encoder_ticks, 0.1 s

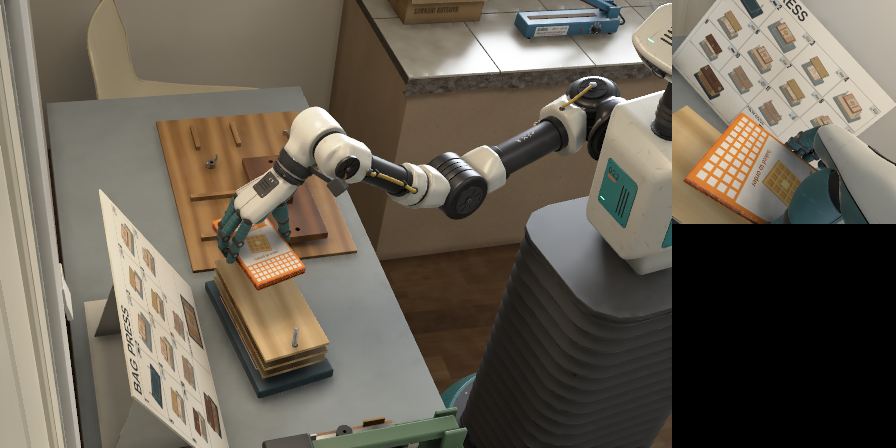R joints 78 -9 54 -2 -88 -1, 737 -130 174, -1 0 -100, 99 14 -1, 91, tips 15 -4 125, 21 103 125, 4 100 126, -12 103 122, -28 97 106. Torso joints 242. Base. Camera 1175 907 1251, -36 -65 -67, -91 39 12
2932,1947,2662,2022,1049,2032,91,15,-4,125,21,103,125,4,100,126,-12,103,122,-28,97,106,242,0,0,2048

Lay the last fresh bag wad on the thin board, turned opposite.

2932,1948,2664,2023,1048,2031,76,15,9,127,21,96,127,4,93,126,-12,103,122,-28,98,106,242,2,50,2020
